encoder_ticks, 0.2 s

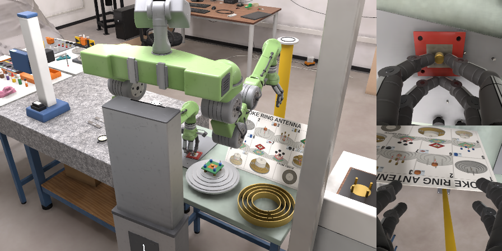R joints 2 26 84 7 111 158 19, 590 -214 344, 0 0 -100, 0 100 0, 100, tips 18 -58 146, 18 58 147, -18 58 147, -18 -58 147. L joints -10 -15 49 63 42 -121 56, 466 131 28, 0 0 -100, -100 -7 0, 10, tips 18 13 146, 18 -14 146, -18 -6 146, -18 6 146. Torso joints 827. Base. Camera -971 -641 1139, 76 41 -50, 47 -88 -2
2068,2340,3008,2124,3308,3851,2265,100,18,-58,146,18,58,147,-18,58,147,-18,-58,147,1936,1881,2610,2770,2523,667,2681,10,18,13,146,18,-14,146,-18,-6,146,-18,6,146,827,0,0,2048

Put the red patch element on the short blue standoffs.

2068,2339,3008,2124,3308,3851,2265,100,18,-58,147,18,58,147,-18,58,147,-18,-58,147,1935,1873,2628,2773,2535,647,2694,0,18,9,145,18,-8,144,-18,0,144,-18,1,144,827,0,0,2048
